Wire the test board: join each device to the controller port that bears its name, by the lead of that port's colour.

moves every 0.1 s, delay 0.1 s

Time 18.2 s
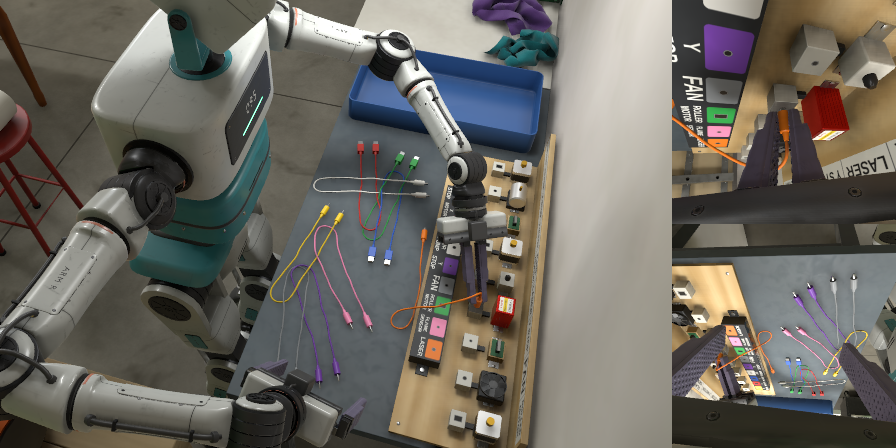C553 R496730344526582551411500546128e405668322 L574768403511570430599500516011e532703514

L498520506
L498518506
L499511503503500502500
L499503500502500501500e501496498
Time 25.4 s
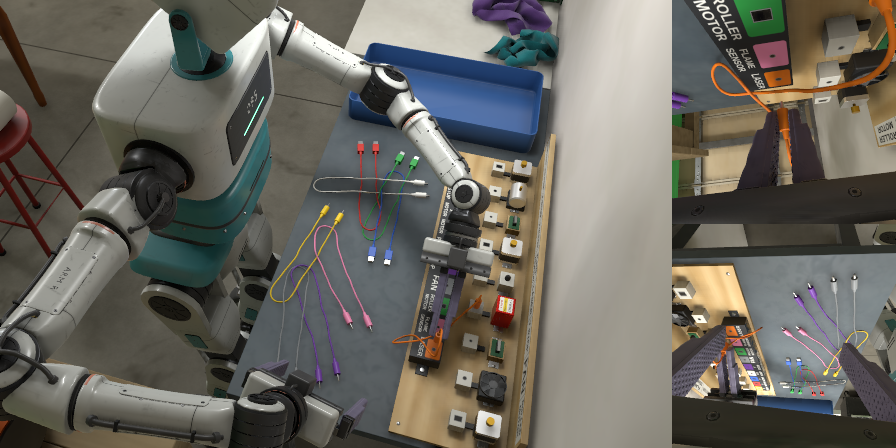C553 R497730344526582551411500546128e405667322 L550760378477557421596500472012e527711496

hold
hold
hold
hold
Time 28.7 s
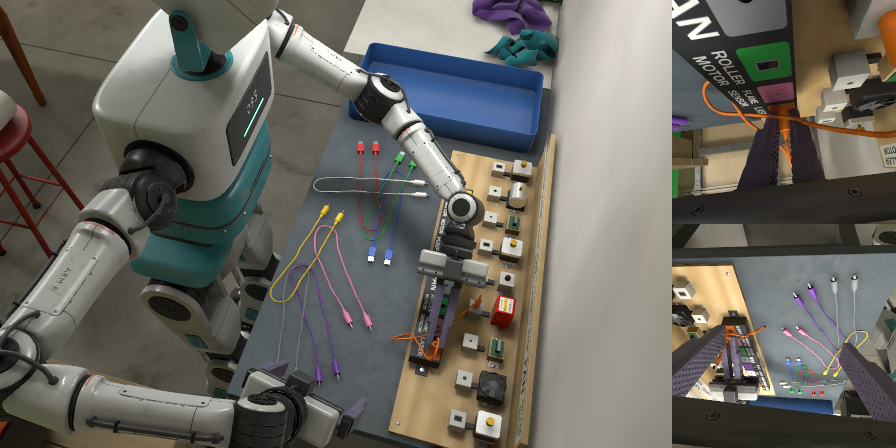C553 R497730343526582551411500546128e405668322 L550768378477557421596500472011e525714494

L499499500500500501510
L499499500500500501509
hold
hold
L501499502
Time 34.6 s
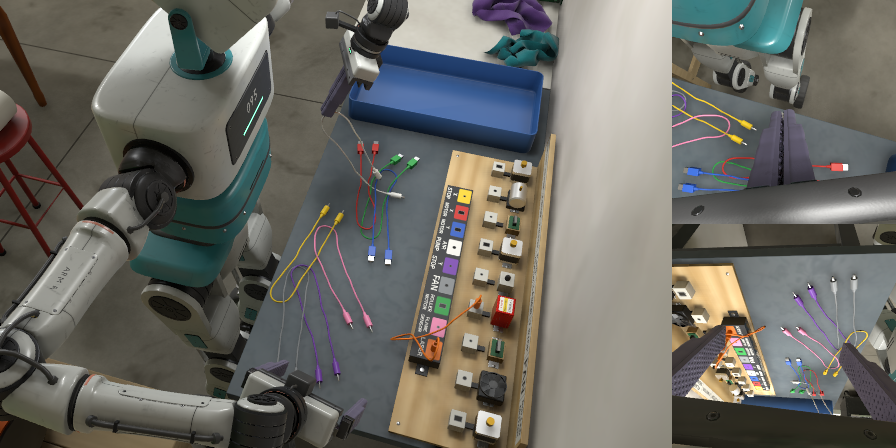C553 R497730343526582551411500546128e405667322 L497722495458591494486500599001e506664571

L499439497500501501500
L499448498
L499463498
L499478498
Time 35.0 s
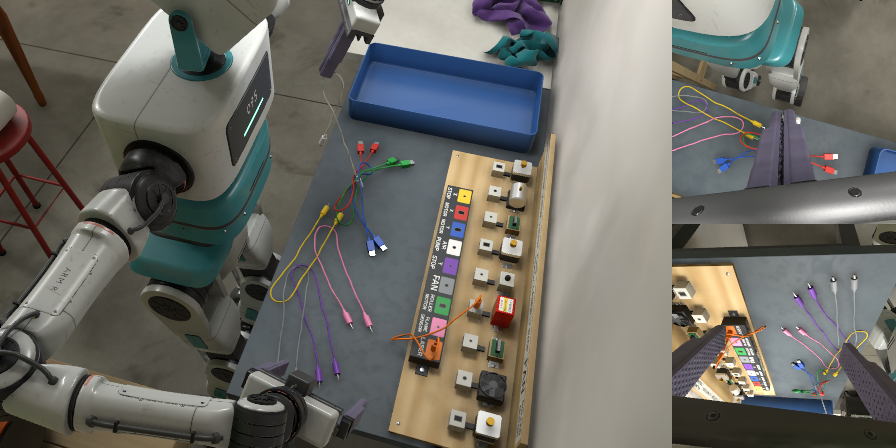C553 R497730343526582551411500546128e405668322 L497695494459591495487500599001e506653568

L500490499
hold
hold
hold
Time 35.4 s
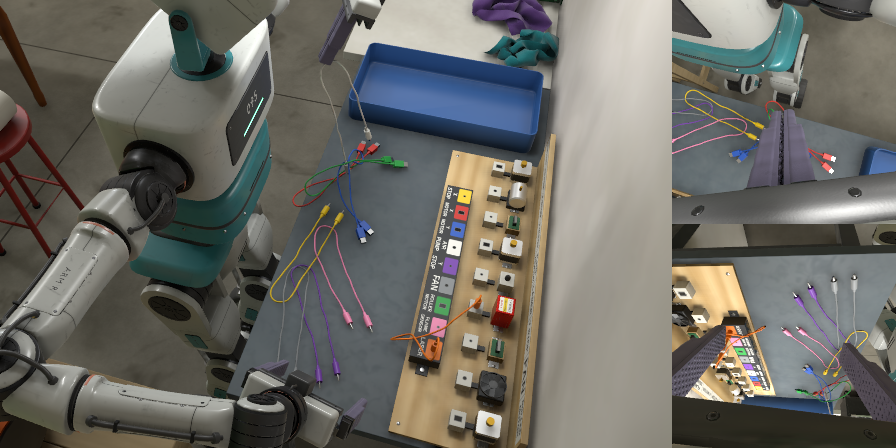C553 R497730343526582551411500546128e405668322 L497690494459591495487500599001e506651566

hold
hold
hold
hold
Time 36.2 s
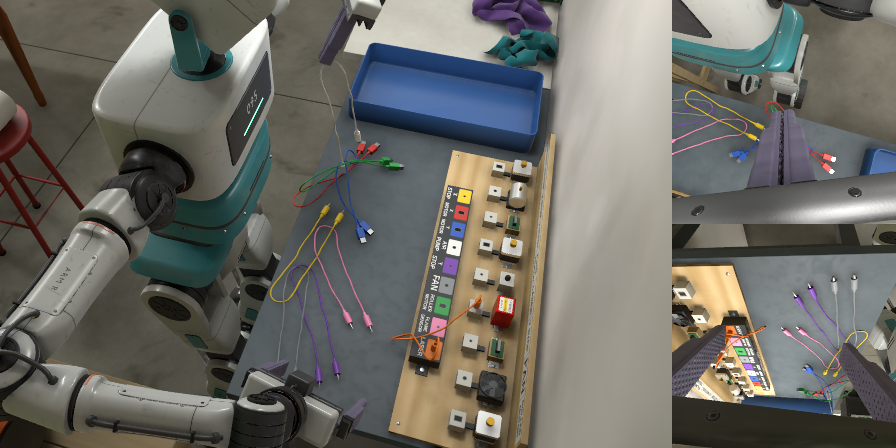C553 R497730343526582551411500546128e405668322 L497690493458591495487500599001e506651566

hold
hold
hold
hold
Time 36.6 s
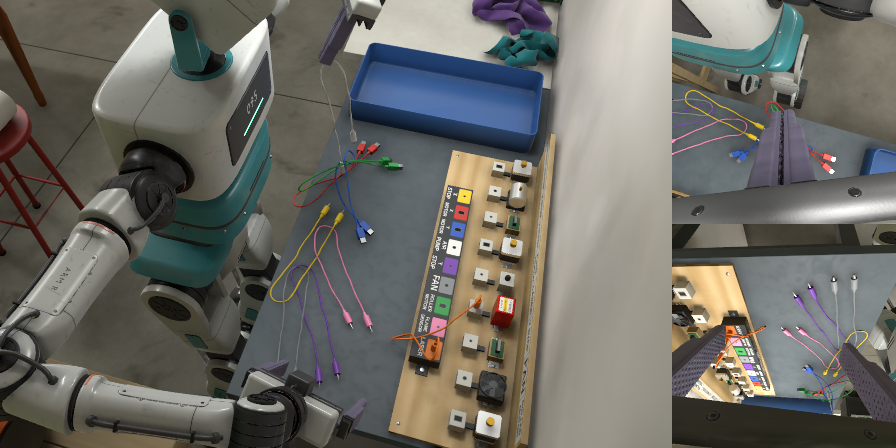C553 R497730343526582551411500546128e405668322 L497690493458591495487500599001e506651566

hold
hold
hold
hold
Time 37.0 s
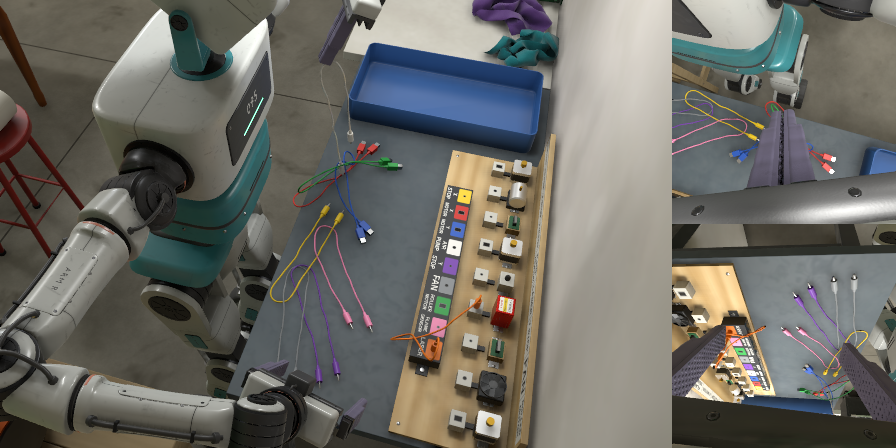C553 R497730343526582551411500546128e405668322 L497690493458591495487500599001e506651566

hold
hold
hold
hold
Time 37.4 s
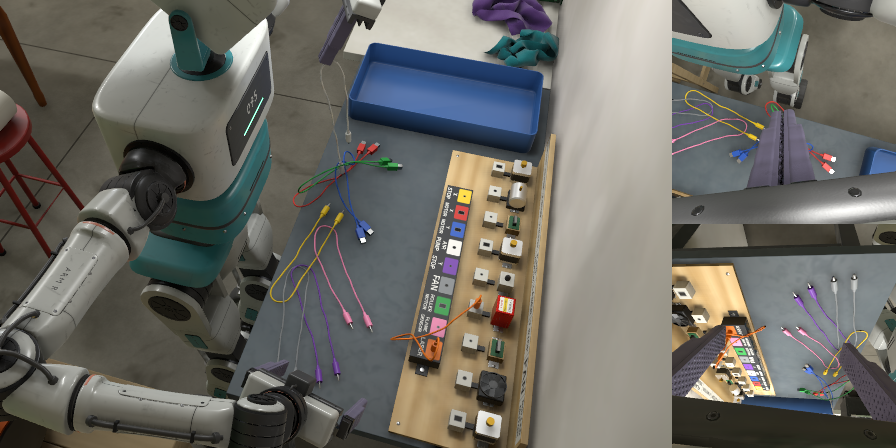C553 R497730343526582551411500546128e405668322 L497690493458591495487500599001e506651566

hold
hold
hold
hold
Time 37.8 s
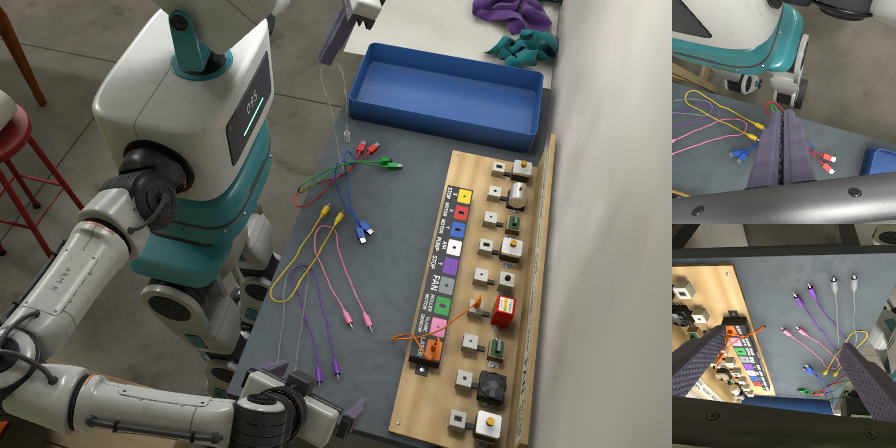C553 R497730343526582551411500546128e405668322 L497690493458591495487500599001e506651566

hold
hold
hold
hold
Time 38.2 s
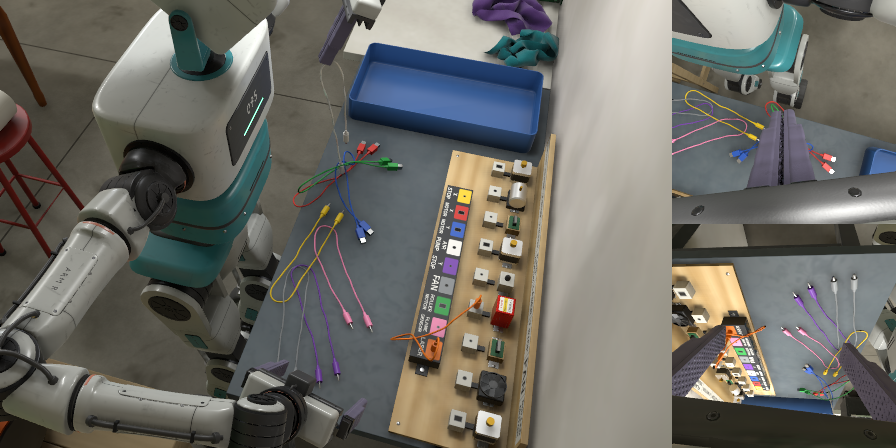C553 R497730343526582551411500546128e405668322 L497690493458591495487500599001e506651566

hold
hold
L504497499500497500500
L511493497500492500500
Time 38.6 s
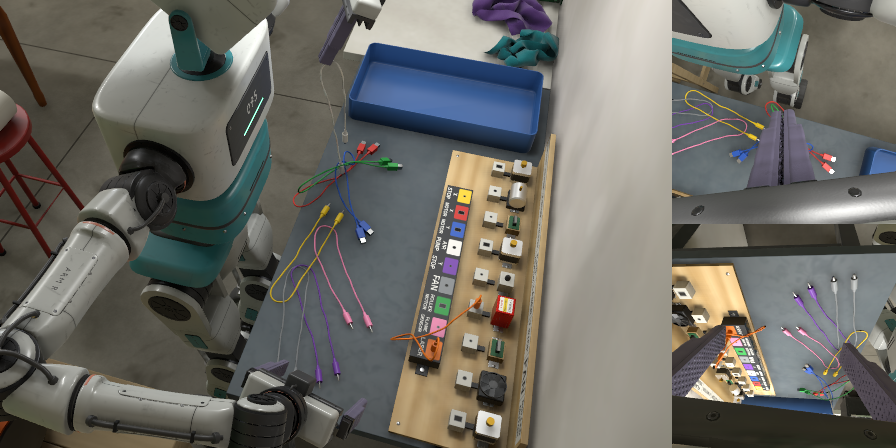C553 R497730343526582551411500546128e405668322 L497689493458591494486500599001e506651566

L520488494500486500500
L528482492500480500500
L534478490500475500500e498490497
L537477489500472500500
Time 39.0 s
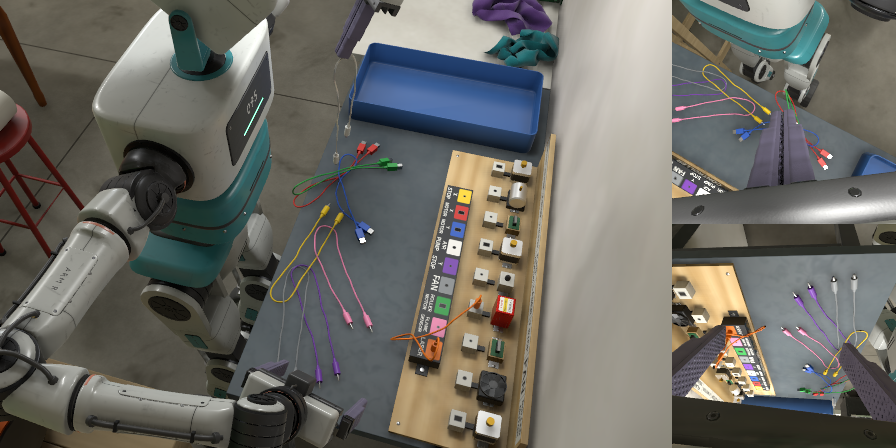C553 R497730343526582551411500546128e405668322 L507683490461590484462500592001e506650566

L536478490500474499500
L532480491500477499500
L523486493500483499500
L513492496500490500500
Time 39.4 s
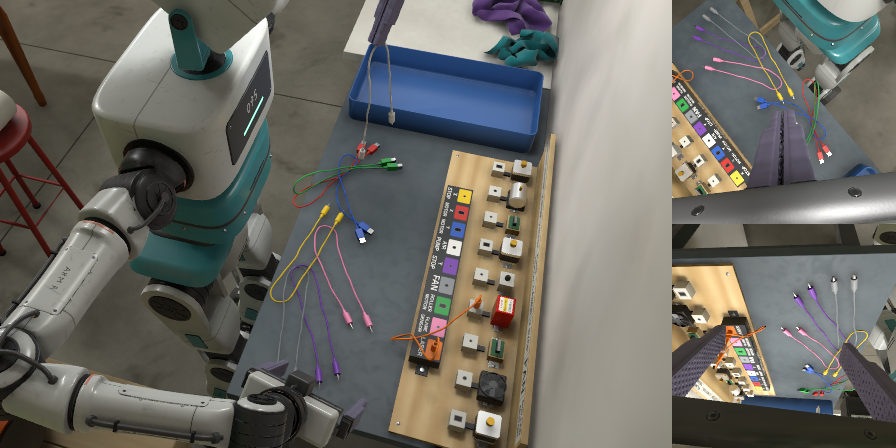C553 R497730343526582551411500546128e405667322 L522674486469591471430500572001e506646563

L506496498500496500500
hold
hold
hold
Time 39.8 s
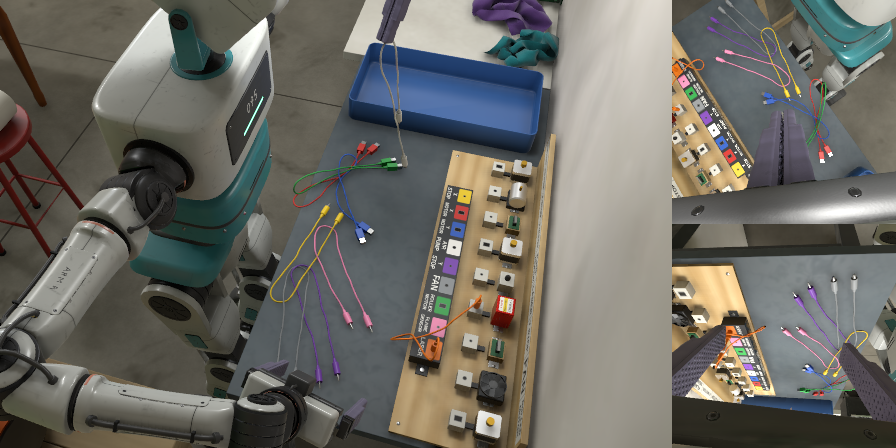C553 R497730343526582551411500546128e405667322 L525672485471591469426500567001e507645562

hold
hold
L499500500
hold
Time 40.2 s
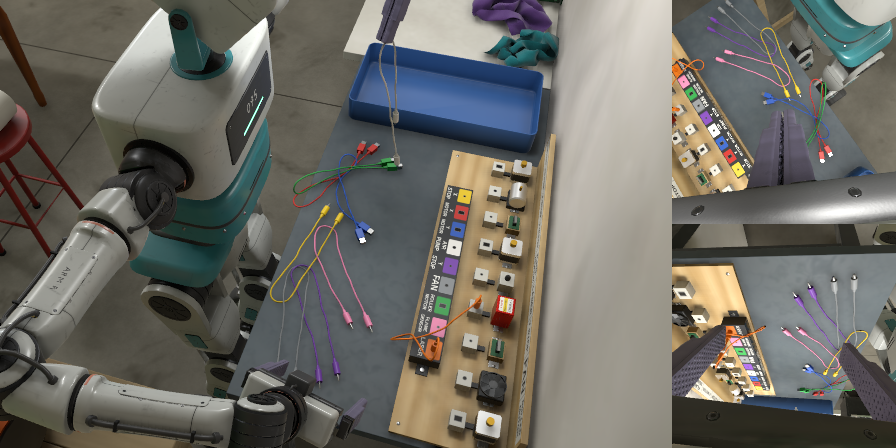C553 R497730343526582551411500546128e405667322 L524672485471591469426500568001e507645562

hold
hold
hold
hold
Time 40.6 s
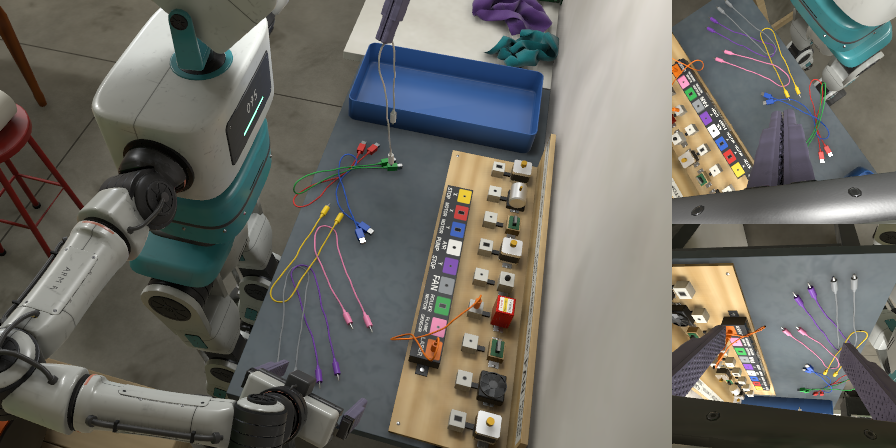C553 R497730343526582551411500546128e405667322 L524672485471591469426500568001e507645562

hold
hold
hold
hold
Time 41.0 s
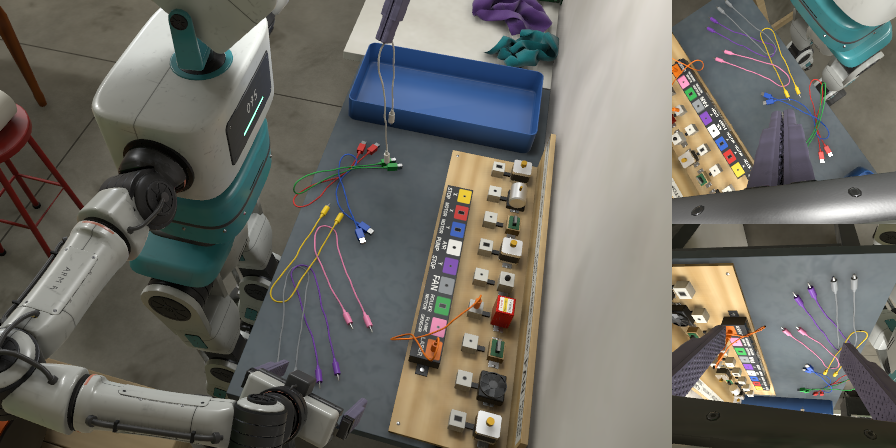C553 R497730343526582551411500546128e405667322 L524672485471591469426500568001e507645562

hold
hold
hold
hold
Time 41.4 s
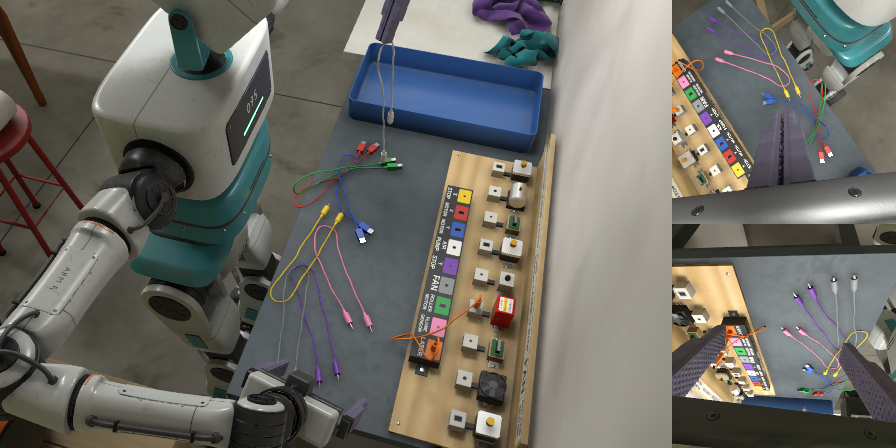C553 R497730343526582551411500546128e405667322 L524672485471591469426500568001e507645562

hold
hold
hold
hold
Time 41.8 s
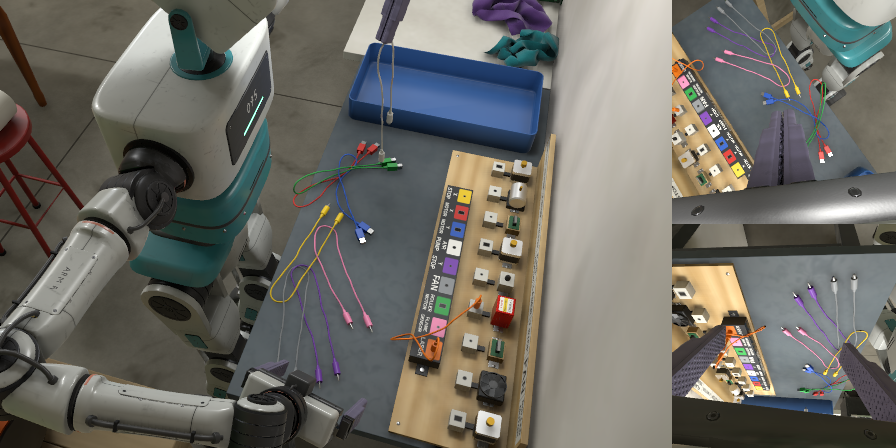C553 R497730343526582551411500546128e405667322 L524672485471591469426500568001e507645562

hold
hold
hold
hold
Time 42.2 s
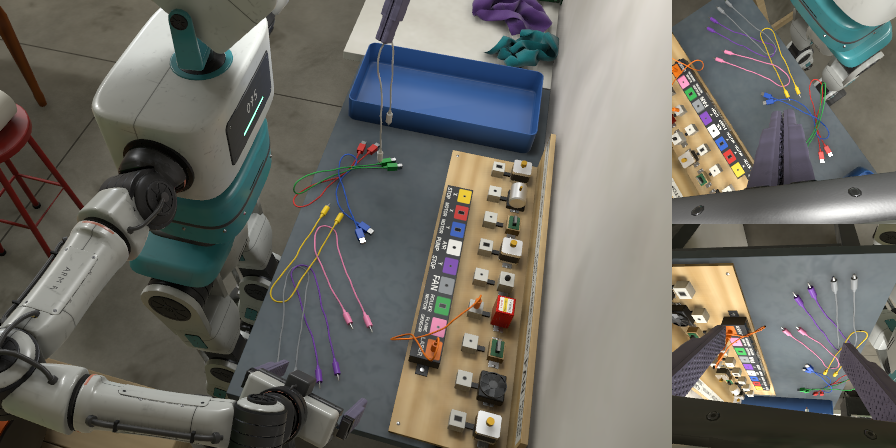C553 R497730343526582551411500546128e405667322 L524672485471591469426500568001e507645562

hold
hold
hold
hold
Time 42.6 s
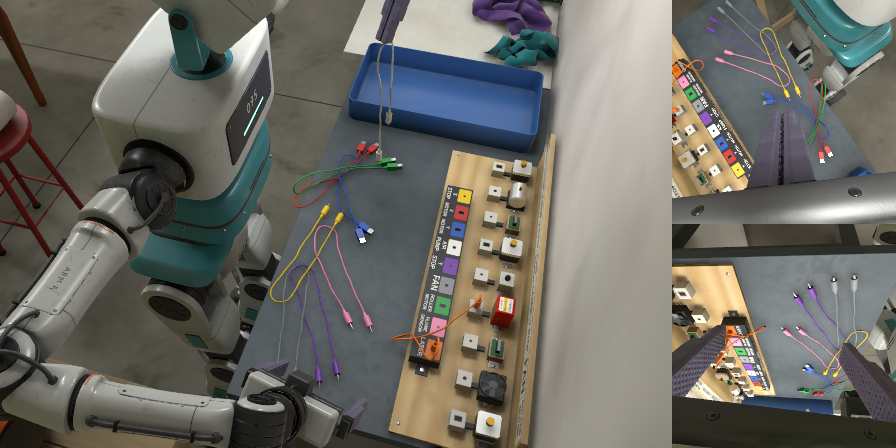C553 R497730343526582551411500546128e405667322 L524672485471591469426500568001e507645562

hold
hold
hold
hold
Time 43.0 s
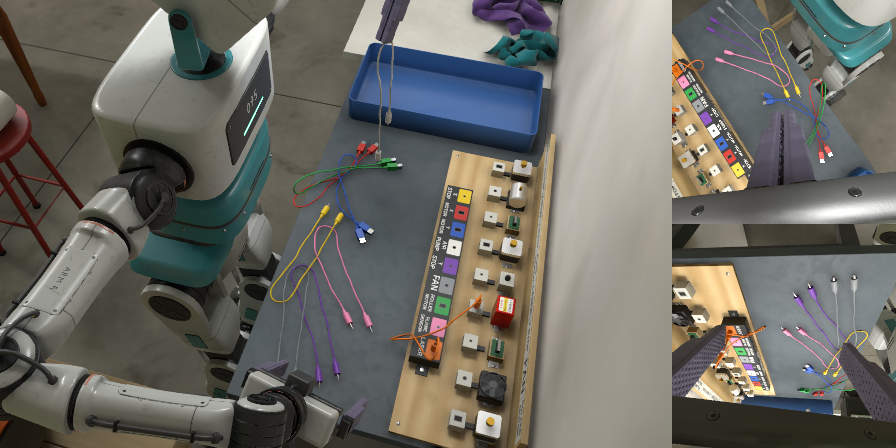C553 R497730343526582551411500546128e405667322 L524672485471591469426500568001e507645562

L503506500500504500500
L508514499500509500500
L516526498500517500500
L523537497500525500500e521507481
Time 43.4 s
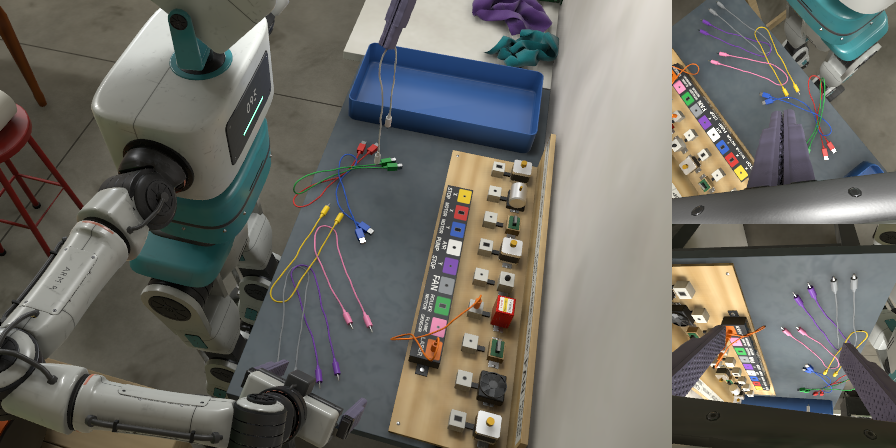C553 R497730344526582551411500546128e405667322 L527677485468591472434500575001e508646561

L527545496500529499500e525508474
L527549493500530499500e527512470
L520553485500527499500e526515469
L512555476500520499500e523516470
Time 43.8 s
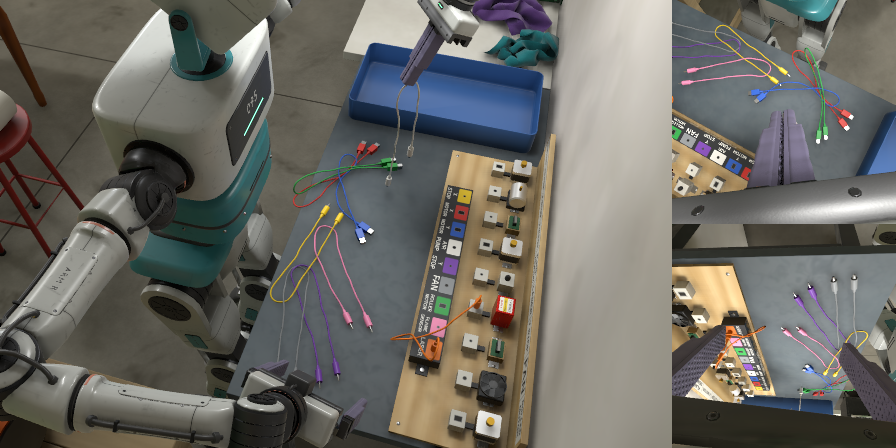C553 R497730343526582551411500546128e405668322 L538697482459590488472499596001e519650550

L501553466500511499500
L492550458
L487548455499501499500
L487548454e513515470
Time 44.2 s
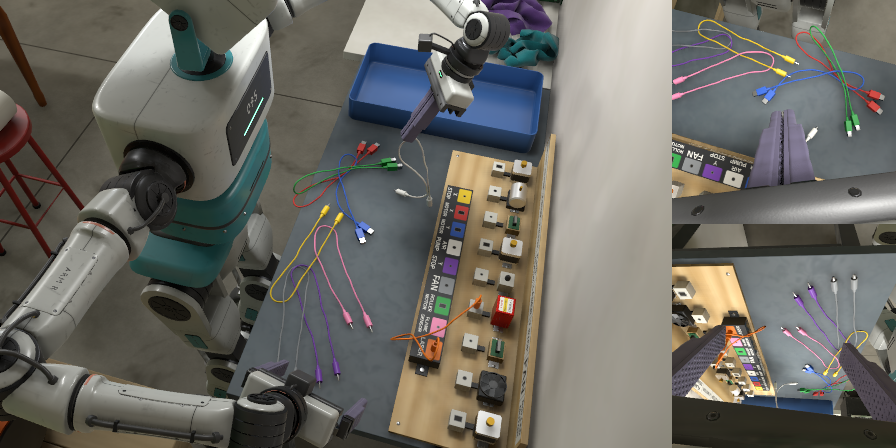C553 R497730343526582551411500546128e405668322 L537721466458591496487499599001e529658537

L487548454
L487548454
L487548454
L488548455e505523459
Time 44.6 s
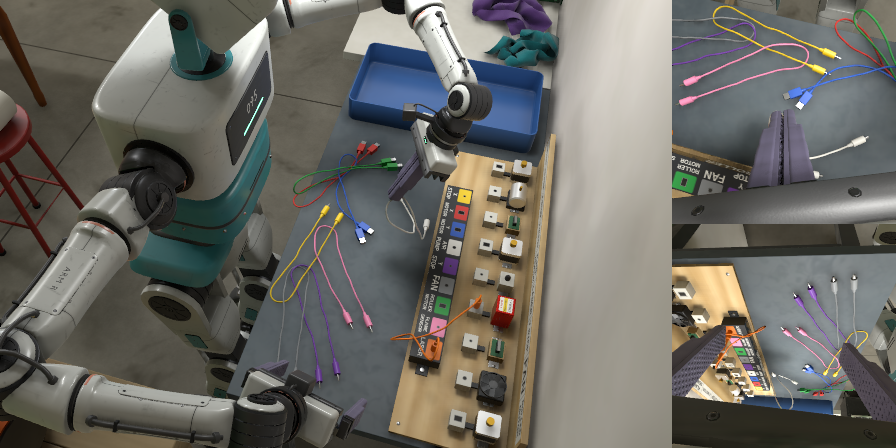C553 R497730343526582551411500546128e405668322 L530745444458590496488499599001e535669516

L488548455
L488547454
L488545457
L490540462
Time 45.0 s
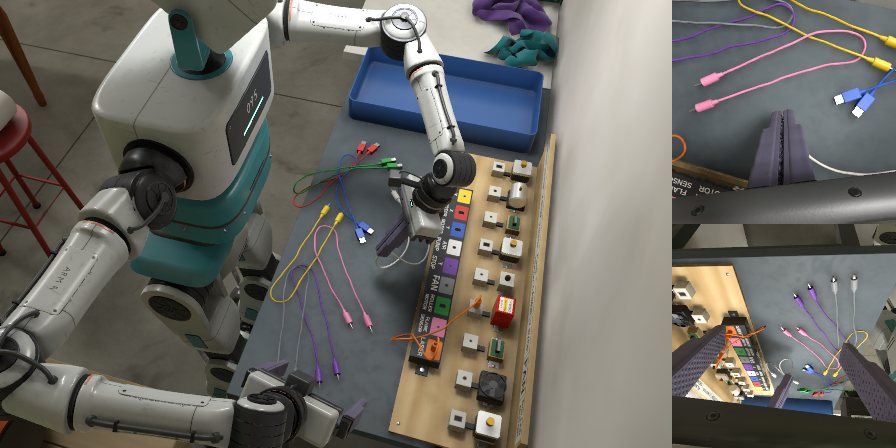C553 R497730343526582551411500546128e405667322 L525766424457590496488499599001e534682496

L493529472
L496517482
L499507492
hold
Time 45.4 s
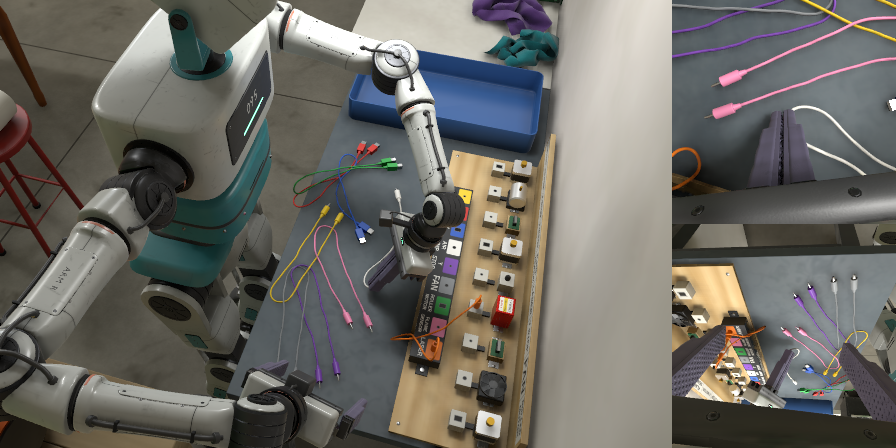C553 R497730343526582551411500546128e405667322 L522775416458591495488499599001e531689487

hold
hold
hold
L501500500
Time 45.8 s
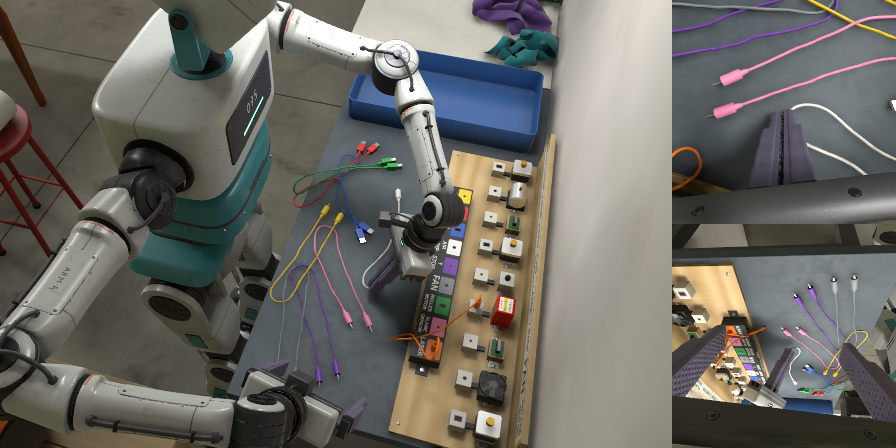C553 R497730343526582551411500546128e405667322 L522775416458591495487500599001e531689487

hold
L501500500
hold
hold
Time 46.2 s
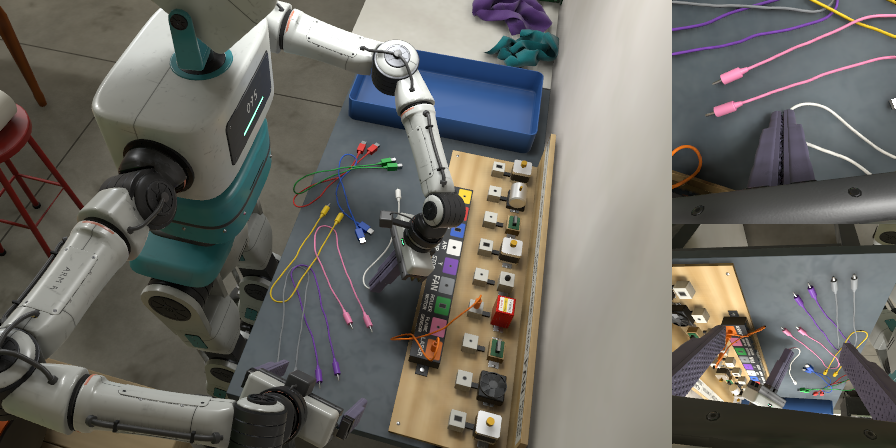C553 R497730343526582551411500546128e405667322 L523775416458591495487500599001e531689487

hold
L500500500500500500540
L500500500500500500540e500495499
L500500500500500500540e500495499
L500499500500500500540e500499500
L500500500500500500540
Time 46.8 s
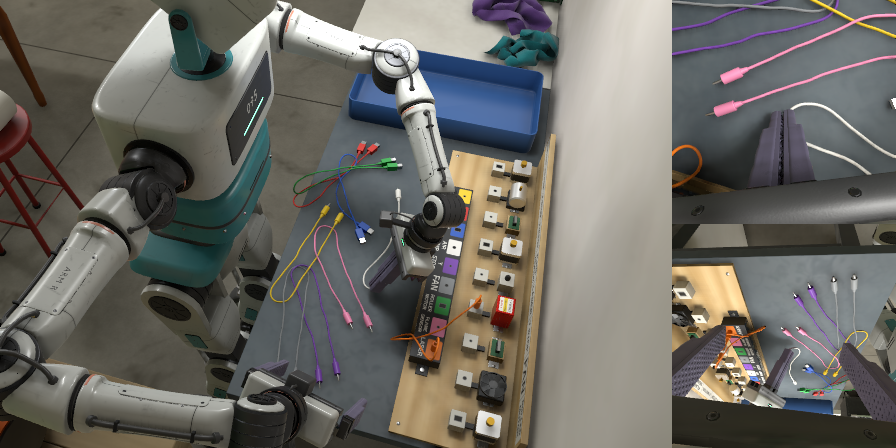C553 R497730343526582551411500546128e405667322 L523775415458591495487500599014e531688487

L500500500500500500530
hold
hold
hold
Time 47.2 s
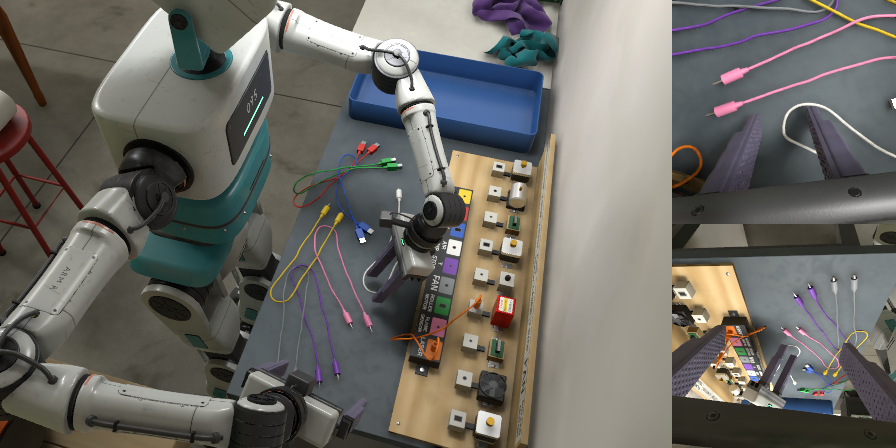C553 R497730343526582551411500546128e405667322 L523775415458591495487500599055e531688487

hold
L501496500
L503488500
L505473501500502501500
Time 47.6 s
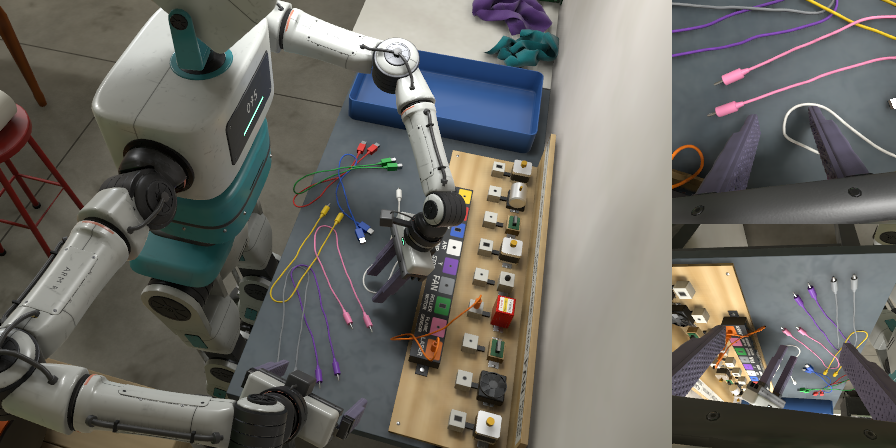C553 R497730343526582551411500546128e405667322 L523774415458591495487500599055e531688487

L507456502500507501500
L508446506500515503500
L506442514501525505500e494475486
Re500500500 L507454530502533507473e493480486
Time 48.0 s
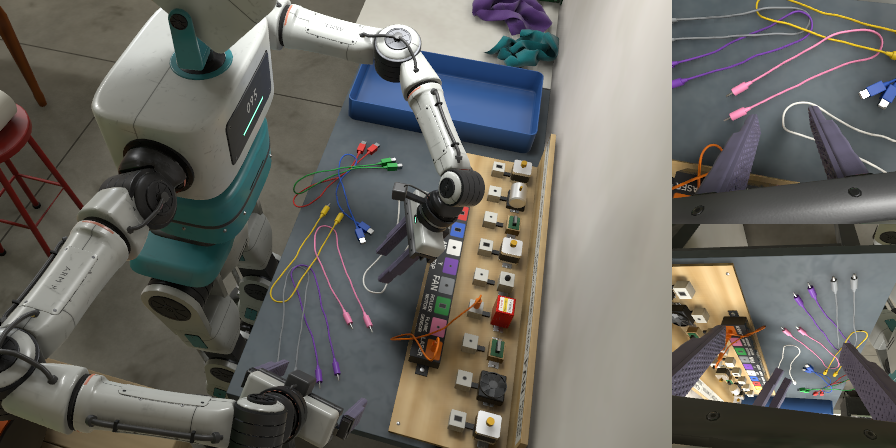C553 R497730344526582551411500546128e405668322 L526750419454589505510500599055e531677485

L510476549503538508500
L512493561504541508500
L513500564505542508500e502494508
L514503563507542506500e501484508
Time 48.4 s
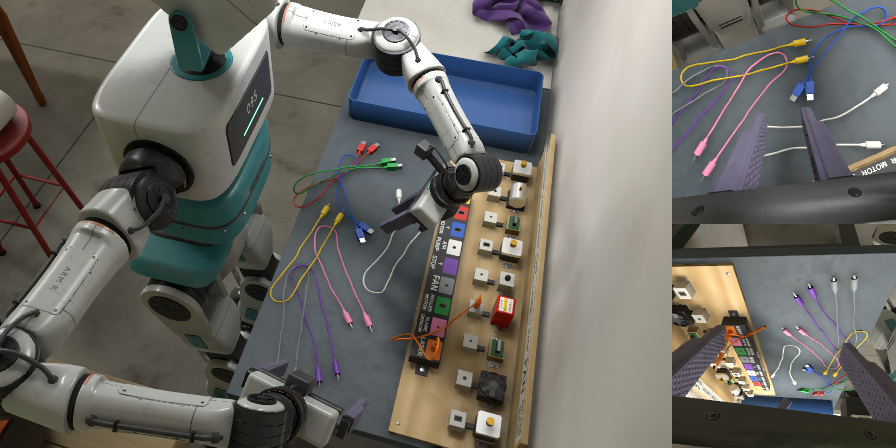C553 R497730344526582551411500546128e405667322 L531744440456584532559500581029e531675485

L514505563508542505500e501479511
L513515560508541504500e503487514
L512531554508538503500e504501513
L510543546507532502500e504511509
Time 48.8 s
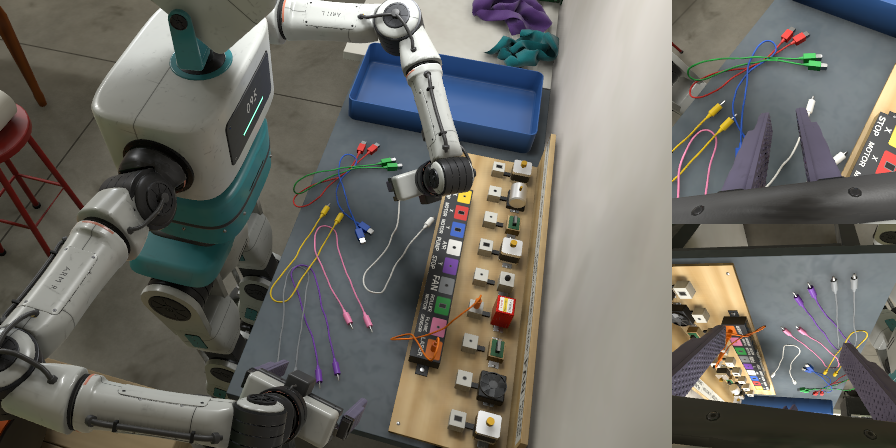C553 R497730343526582551411500546128e405667322 L537749466481576562595499530028e532668490

L508547537505525501500e504518507
L506540527503516500500e504522508
L503528517501507500500e503518508
L502515509
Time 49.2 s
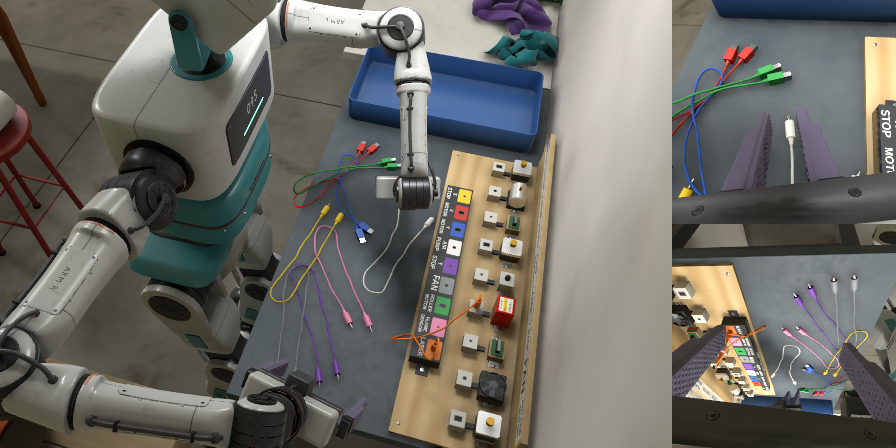C553 R497730344526582551411500546128e405667322 L540767481502571571600500498028e534675494

L501506503
hold
hold
L501508499500501500500
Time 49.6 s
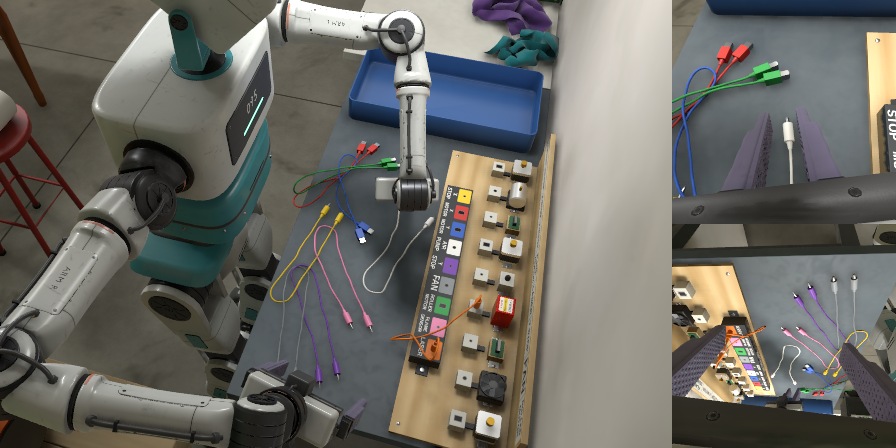C553 R497730343526582551411500546128e405667322 L540770483502571570600500498028e534678496

L501516499500502500500
L501518499
L500517500500501500490
L500511500
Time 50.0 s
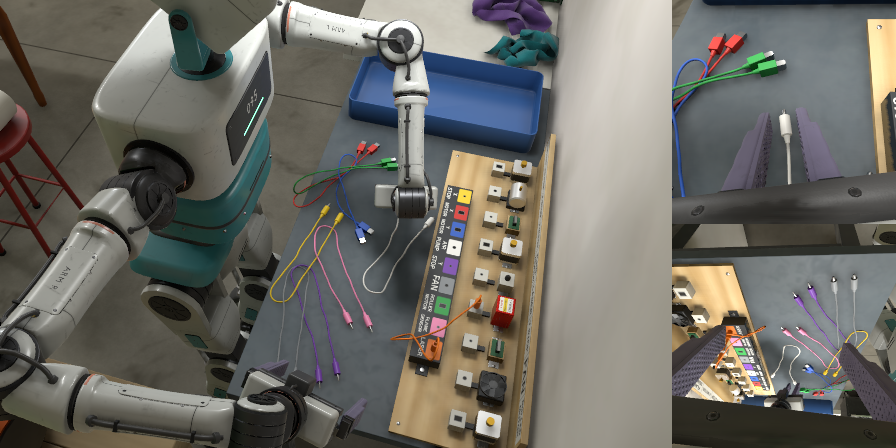C553 R497730343526582551411500546128e405667322 L541776482503571571600500496028e534682494

L500505500500500500472
L500502500
hold
hold
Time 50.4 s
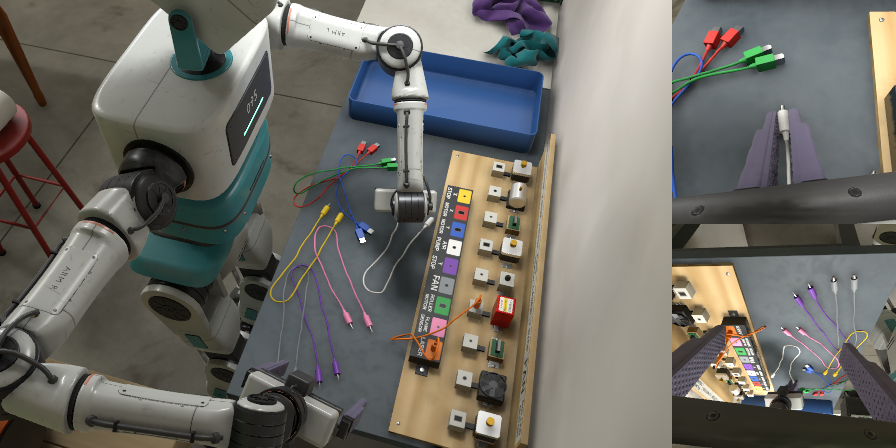C553 R497730343526582551411500546128e405667322 L541778482503571571600500495011e533684493

L500500500
L505495499498499500500
L511487498495498500500
L520476498486495500500
L529467498477491500500
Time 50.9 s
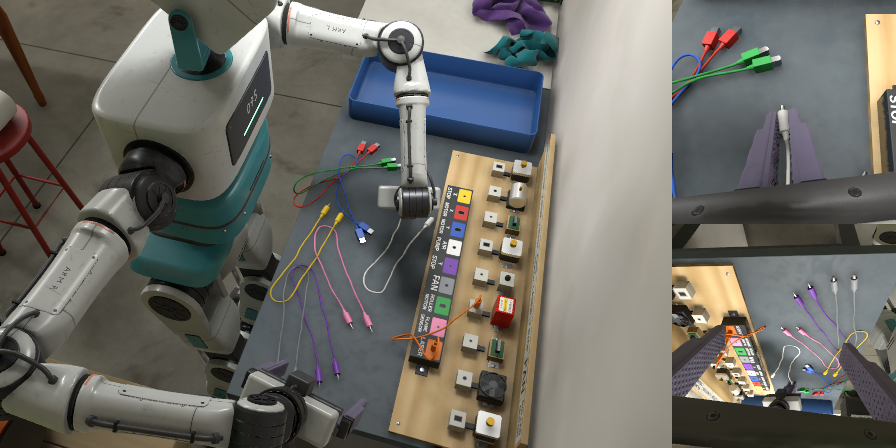C553 R497730343526582551411500546128e405667322 L544774482502575566600500498011e535678501

L535465498470487498500e500466568
L539468498465485496500e492475576
L543474498461484494500e484490580
L546482499459484491500e476504579
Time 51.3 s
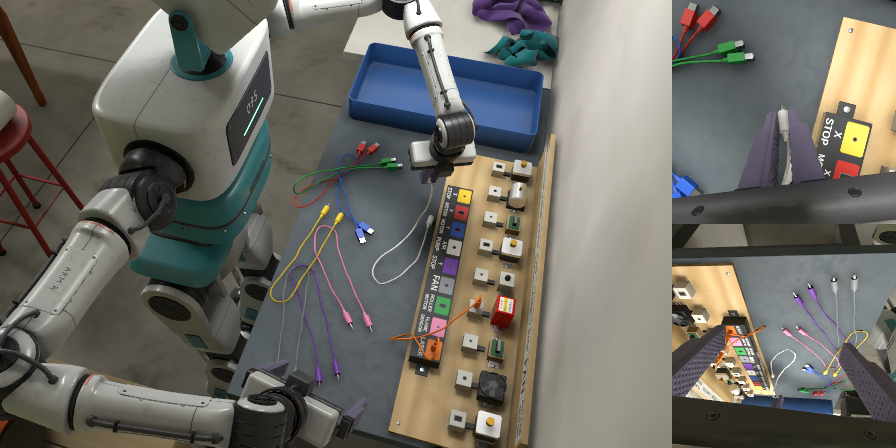C553 R497730343526582552411500546128e405667322 L560759480496597522598500518011e532668534

L548491499459483487500e470517573
L549496499460483485500e469525560
L551502499462484483500e471530547
L550508499466485482500e475532532
